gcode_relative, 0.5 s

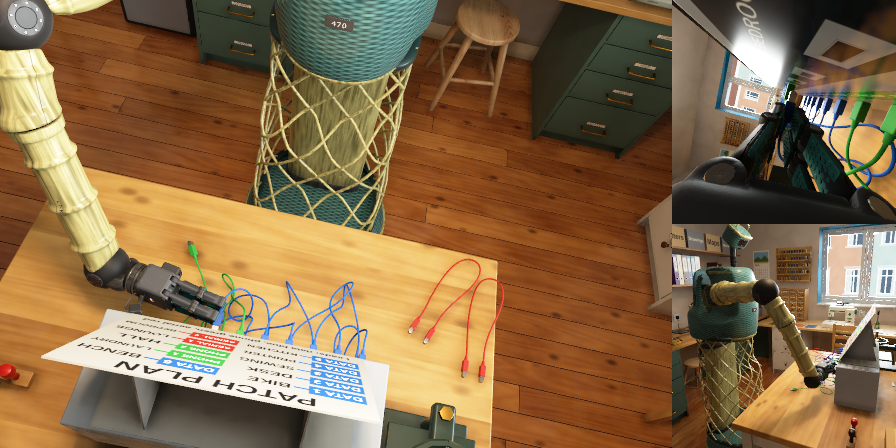R 759 -114 150, 16 99 0, -1 0 -100, 11. Base. Camera 1090 76 1146, -50 1 -86, -19 97 12

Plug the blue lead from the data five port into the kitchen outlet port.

G91 G1 X7.3 Y-0.3 Z0.6 A0.0 B0.0 C0.0 S0.2
